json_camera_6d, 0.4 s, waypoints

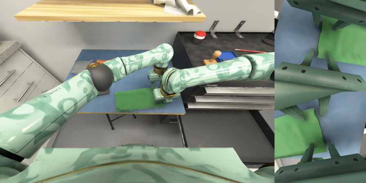R 128 57 511, -4 47 88, 99 -12 10, 44. L 115 -21 557, 0 70 72, -99 11 -11, 41. Base. Head 0 58. Camera 1301, 0 -53 -85
{"right": {"position": [0.128, 0.057, 0.511], "rotation": [-0.150, -0.876, 0.459, 0.988, -0.116, 0.102], "gripper": 0.044}, "left": {"position": [0.115, -0.021, 0.557], "rotation": [0.154, 0.709, -0.688, -0.988, 0.108, -0.110], "gripper": 0.041}, "base": [0.000, 0.000, 0.000], "head": [-0.001, 1.013]}

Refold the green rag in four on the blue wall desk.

{"right": {"position": [0.129, 0.059, 0.514], "rotation": [-0.150, -0.875, 0.459, 0.988, -0.116, 0.102], "gripper": 0.044}, "left": {"position": [0.114, -0.018, 0.560], "rotation": [0.154, 0.709, -0.688, -0.988, 0.108, -0.110], "gripper": 0.041}, "base": [0.000, 0.000, 0.000], "head": [-0.001, 1.012]}
